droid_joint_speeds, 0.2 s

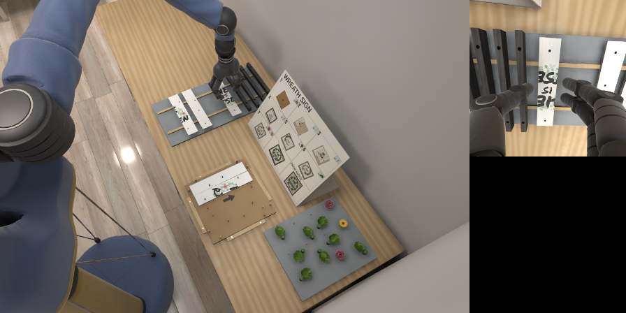R joints 99 7 130 97 49 5 57, 625 -657 81, -1 0 -100, -36 93 0, 49, tips 0 -36 177, 15 35 178, -15 35 178. Torso joints 850. Base. Camera -342 -615 1187, 50 -3 -87, -9 -100 -2

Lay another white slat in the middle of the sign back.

[-0.11, 0.05, 0.06, -0.10, -0.01, -0.03, 0.03, 0.68, 0.000, 0.000, 0.000, 0.000, 0.000, 0.000, 0.000, 0.000, 0.000, -0.001, 0.000, 0.000, 0.00]
